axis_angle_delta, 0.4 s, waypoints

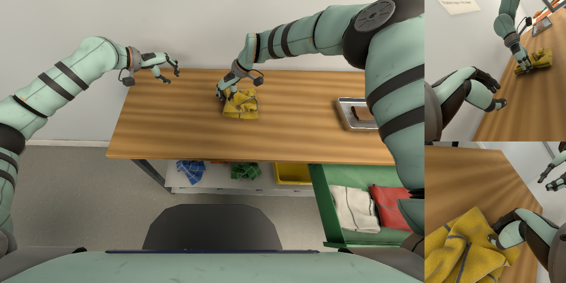R 568 -59 871, 0 -17 -99, -3 98 -17, 2, tips 14 35 102, 17 48 104, 3 50 104. L 582 137 962, 11 -36 -93, -58 73 -36, 23, tips 13 -21 104, 18 -57 105, 4 -57 105. Base. Head 0 55. Camera 127 1 1354, 47 0 -88, 0 -100 0

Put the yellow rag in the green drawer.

right position: 0.0 -0.4 2.2; gripper: 0.0; thumb: 0.1 0.9 -0.3; index: 0.0 -0.8 -0.3; middle: 0.0 -0.2 0.0
left position: 0.0 0.0 0.0; gripper: 2.3; thumb: 0.0 0.0 0.0; index: 0.0 0.0 0.0; middle: 0.0 0.0 0.0
base: 0.0 0.0 0.0
head: -0.1 0.0
